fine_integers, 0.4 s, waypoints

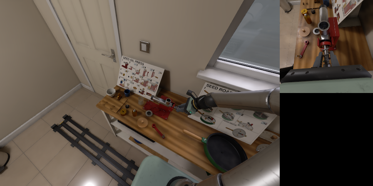R 472 145 974, 1 57 -82, 100 -1 0, 25. Base. Head 29 49. Camera 1 188 1588, 57 32 -76, 49 -87 0
47212,14518,97420,-18906,-18714,-5900,2472,0,0,0,5130,8556

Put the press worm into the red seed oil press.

47212,15977,97323,-18893,-18706,-5907,5,0,4,0,5126,8556
